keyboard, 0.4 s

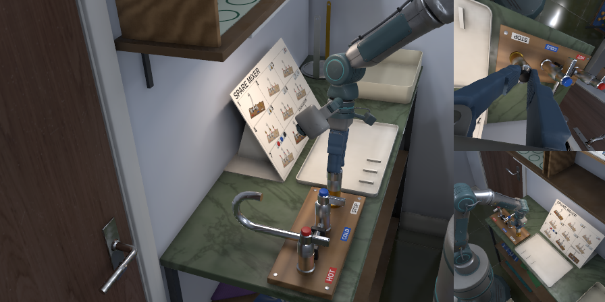R 211 783 1090, -11 96 -26, -39 -28 -88, 17. Base. Camera 924, -4 55 84, 100 8 0

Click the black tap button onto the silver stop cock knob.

> a1 r7 w1 x17
